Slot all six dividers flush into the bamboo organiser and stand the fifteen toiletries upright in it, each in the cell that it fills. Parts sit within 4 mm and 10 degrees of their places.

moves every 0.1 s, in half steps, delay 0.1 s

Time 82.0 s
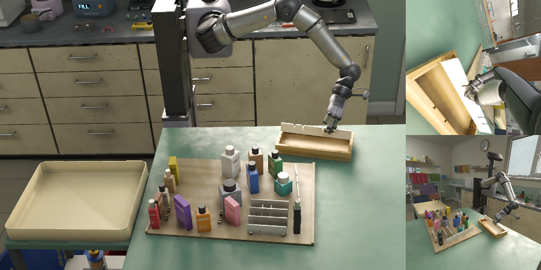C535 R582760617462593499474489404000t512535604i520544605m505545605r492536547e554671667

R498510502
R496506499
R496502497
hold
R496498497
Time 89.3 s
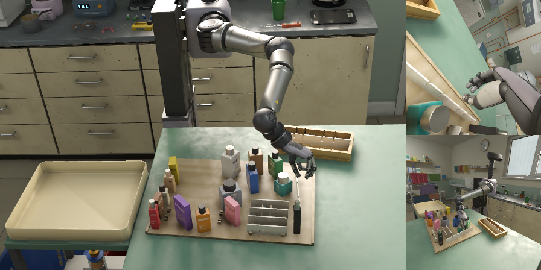C535 R551756554504598478598492483011t513528604i520552605m505551605r492534555e541695634

hold
hold
hold
R500498502
Rt500499500m500501500
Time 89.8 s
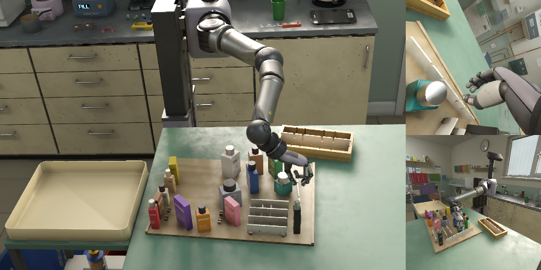C535 R548758550508598480600491496011t513528604i520552605m505551605r492534555e534698627

R498514502
R498534502
R498552502
R500556502
R500542502
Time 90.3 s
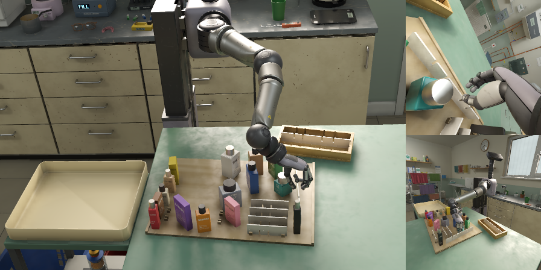C535 R548762550508598480600491495013t513527604i520552605m505552605r492534555e533700626

R500522502
hold
hold
hold
Rt500504500i500495500m500495500
hold
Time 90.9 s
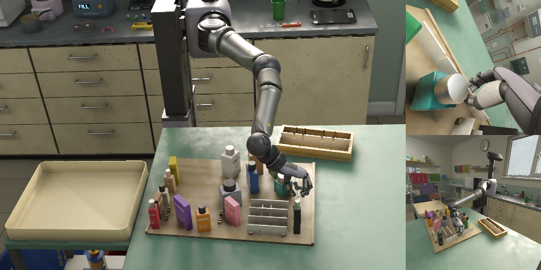C535 R548768550508598480600491495013t513527604i520552605m505552605r492534555e532703626

Ri500494500m500495500
Rt500503501i500494500m500495500
Rt500503500m500495500
Rt500504500i500496499m500495500
Rt501509497i499493498m500496498
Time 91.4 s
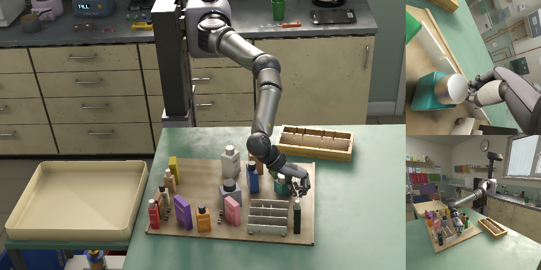C535 R548768550508598480600491495001t513531605i520544606m505545605r492534555e532703626

Rt503524489i496487494m499491494r500500498
Rt505535479i494482490m498485489
Rt506535478i495481490m498484489r500500497
Ri496479489m498484489
Ri494480490m498483489r500500498
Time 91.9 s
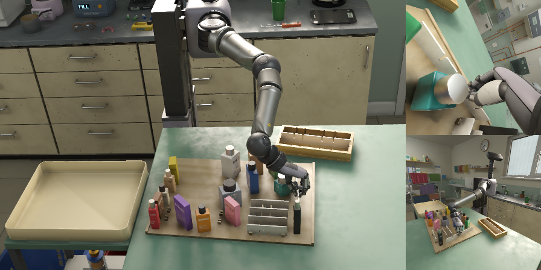C535 R548768550508598480600491495000t512534604i520543606m505543605r492534553e532703626

Rr500500498
Rr500500498
hold
Rr500500498
hold
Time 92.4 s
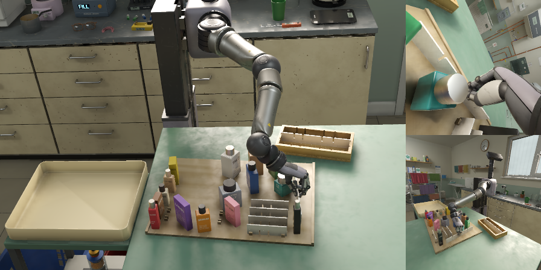C535 R548768550508598480600491495000t513534604i521542606m505543605r492534550e532703626

Re493480495
Rr500501499e486458486
Re477446482
Re471442479
Re467440478
R500494502r500501499
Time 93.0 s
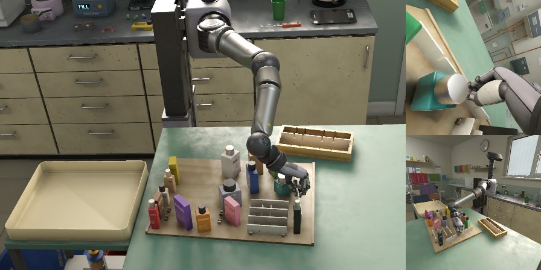C535 R548768550508598480600491495000t513534604i521542606m505543605r492535548e531700625

R500474502e442400468
R499448504
R501420504
R503402509
R501396506e501434518
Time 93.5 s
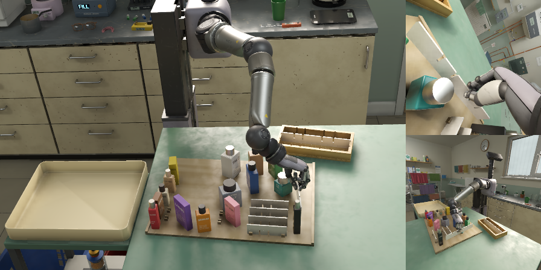C535 R547760550508598480599491495000t513534604i521542606m505543605r492536547e525686622

R500398510500502502500e504434523
R493408529500506500500
R485424552500512500500
R480442576500516500500
R477460592500520500500
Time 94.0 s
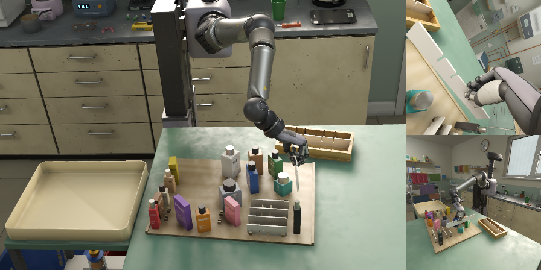C535 R546741555507598480599491491000t513534604i521542606m505543605r492536547e527670629

R474478599500522500500
R472490609500526500500
R467496626500534500500
R465498642500542502500
R467498651502552502500
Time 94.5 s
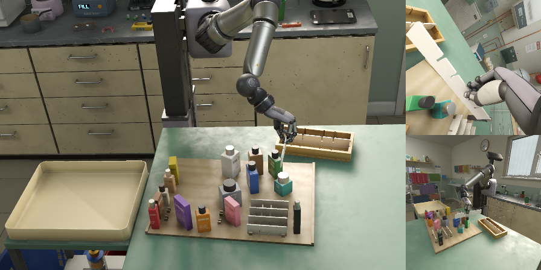C535 R541737577503597478595490472000t513534604i521542606m505543605r492536547e534655647

R479500642502564502500
R502500610502576500500
R526502577502586500500
R548502554502592500500
R559502546502596500500
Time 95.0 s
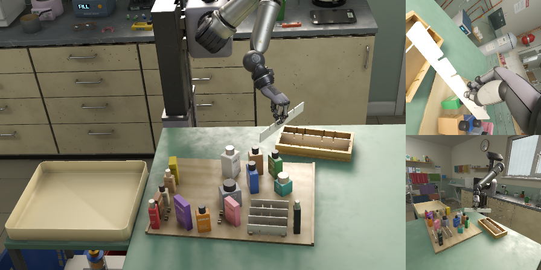C535 R540737602491598480569491428000t513534604i521542606m505543605r492536547e541649678

R569498539500598500500
R577494537498598500500e454456484
R588494534498596500500e477476456
R589502537500592500500e510508451
R573528540502576502500e540536464
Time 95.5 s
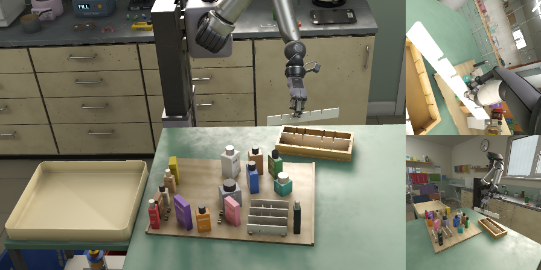C535 R556737610481598490505491401000t513534604i521542606m505543605r492536547e535644686

R550558541502558502500e554556476
R524584528500534502500e559564485
R508594515
R499588506t506533480i493480489r500501500
R498570502
